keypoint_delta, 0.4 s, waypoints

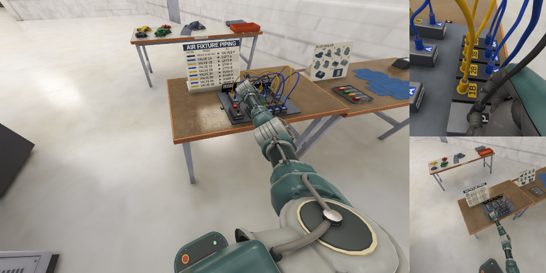R 311 547 708, 3 90 44, 100 -1 -5, 3, tips 17 34 107, 19 58 109, 6 45 63, -10 42 56, -20 38 54. Base. Head -23 50. Camera 1484, 0 77 63, 100 0 0

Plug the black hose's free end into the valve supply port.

R500499507504505486495505487t504524483i505476481m500500500r500500500l501500501 B500500500 E500499
